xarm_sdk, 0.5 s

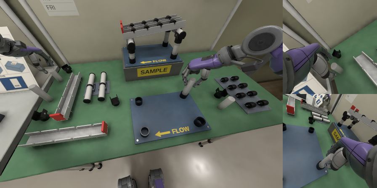R 421 -291 969, -4 1 -100, 71 71 -2, 20, tips 15 26 125, 24 60 126, 6 62 125, -10 43 56. L 681 394 964, 0 0 -100, -100 0 0, 48, tips 15 -15 124, 24 -78 125, 6 -79 125, -10 -40 66. Base. Head -11 52. Camera 169 -15 1276, 60 -12 -79, -20 -98 0
right.set_servo_cartesian([420.7, -291.1, 968.7, -178.8, -2.2, 135.0])
right.set_gripper_position(179)
right.move_thumb(15.3, 26.0, 124.5)
right.move_index(24.2, 60.3, 126.0)
right.move_middle(6.2, 62.1, 125.1)
right.move_ring(-10.1, 43.3, 55.8)
left.set_servo_cartesian([681.5, 394.2, 963.9, -180.0, -0.2, -90.0])
left.set_gripper_position(425)
left.move_thumb(15.1, -15.4, 124.4)
left.move_index(23.6, -78.1, 125.4)
left.move_middle(6.1, -78.6, 125.3)
left.move_ring(-9.7, -39.9, 66.2)
base.move(0.0, 0.0, 0.0)
head.move(-11.4, 52.3)

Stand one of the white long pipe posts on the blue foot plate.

right.set_servo_cartesian([420.9, -291.0, 957.0, -178.9, -2.2, 135.0])
right.set_gripper_position(49)
right.move_thumb(18.1, 41.5, 120.5)
right.move_index(21.9, 49.2, 122.1)
right.move_middle(6.0, 58.1, 123.5)
right.move_ring(-10.8, 43.0, 55.3)
left.set_gripper_position(427)
left.move_thumb(15.2, -15.1, 124.4)
left.move_index(23.6, -77.9, 125.5)
left.move_middle(6.1, -78.2, 124.8)
left.move_ring(-9.7, -39.8, 66.2)
head.move(-11.5, 52.3)
